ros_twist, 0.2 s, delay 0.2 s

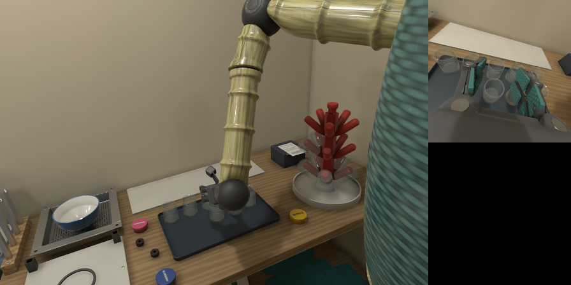R 690 -64 129, 78 -37 -50, -42 -91 0, 62. Camera 72 430 673, 70 -58 -42, -67 -74 -9

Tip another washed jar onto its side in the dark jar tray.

twist: {linear: {x: -0.001, y: 0.003, z: -0.149}, angular: {x: 0.00, y: 0.00, z: 0.00}}
gripper: {position: 0.062}
